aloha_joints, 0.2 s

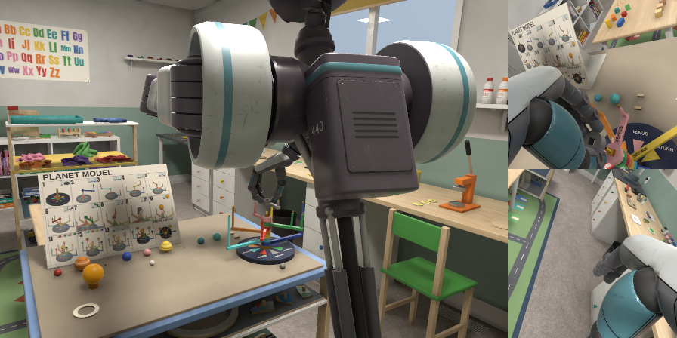R joints 98 54 -62 82 -117 70 -155, 884 -410 352, 1 0 -100, 100 0 1, 119, tips 21 -14 152, 30 130 154, 6 130 155. L joints 112 10 -103 111 73 -113 160, 560 -80 203, 0 1 -100, -52 -86 -1, 22, tips 22 -35 153, 34 -76 155, 9 -79 154. Torso joints 485. Camera -546 316 536, 94 -29 -20, -29 -96 3
[1.961, 0.168, -1.806, 1.936, 1.272, -1.972, 2.784, 0.18, 0.022, -0.035, 0.153, 0.034, -0.076, 0.155, 0.009, -0.079, 0.154, 1.705, 0.935, -1.083, 1.424, -2.034, 1.227, -2.703, 1.00, 0.021, -0.014, 0.152, 0.030, 0.130, 0.154, 0.006, 0.130, 0.155, 0.485]

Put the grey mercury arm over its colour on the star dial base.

[1.970, 0.152, -1.840, 1.915, 1.286, -1.938, 2.783, 0.05, 0.023, -0.056, 0.147, 0.032, -0.068, 0.152, 0.009, -0.066, 0.149, 1.703, 0.935, -1.083, 1.423, -2.034, 1.226, -2.704, 1.00, 0.021, -0.014, 0.152, 0.030, 0.130, 0.154, 0.006, 0.130, 0.155, 0.486]
